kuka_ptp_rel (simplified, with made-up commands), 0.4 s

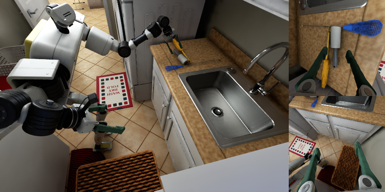R joints 110 123 -42 142 -62 36 -77, 340 -455 1190, 55 35 -76, 53 -85 0, 124. L joints 87 -7 0 71 15 -98 -100, 845 216 1054, 50 -14 -86, -87 -4 -49, 68. Torso joints 422. Camera 437 -764 1686, 9 63 -77, 99 -15 -1

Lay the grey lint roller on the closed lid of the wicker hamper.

R: PTP_REL {A1 -0.02, A2 -0.01, A3 0.24, A4 -0.06, A5 -0.05, A6 0.15, A7 0.06}
L: PTP_REL {A1 10.04, A2 -0.36, A3 6.05, A4 -19.08, A5 -6.61, A6 3.25, A7 10.43}
SET_torso({t1 -1.0})
